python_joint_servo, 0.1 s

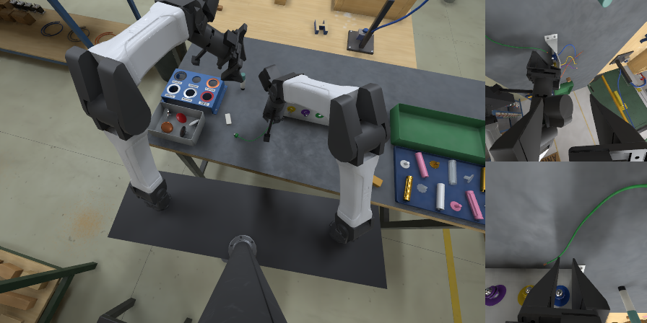R joints 35 40 82 41 104 44, 453 -39 36, 38 -4 -93, 19 98 3, 20. L joints 14 23 74 51 46 -67, 501 94 238, 20 -77 -60, 96 4 27, 75. Camera 9 9 680, 36 6 -93, 16 -99 0
right.servo_j([0.614, 0.702, 1.433, 0.709, 1.822, 0.770])
right.gripper.move(0.020)
left.servo_j([0.251, 0.394, 1.291, 0.887, 0.797, -1.175])
left.gripper.move(0.075)

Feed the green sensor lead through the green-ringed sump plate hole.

right.servo_j([0.614, 0.709, 1.434, 0.704, 1.820, 0.768])
